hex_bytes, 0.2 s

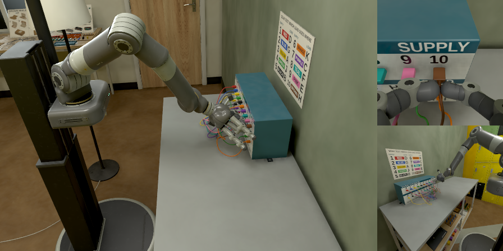R 209 737 1078, 85 53 2, 0 4 -100, 0, tips 0 -13 157, 30 114 166, 0 11 160, -30 119 162. Base. Camera 893, -3 55 83, 100 5 0

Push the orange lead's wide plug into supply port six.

80F7FD7C8800800800EFA8007F28008008008008008137FF80081B7EA800800800
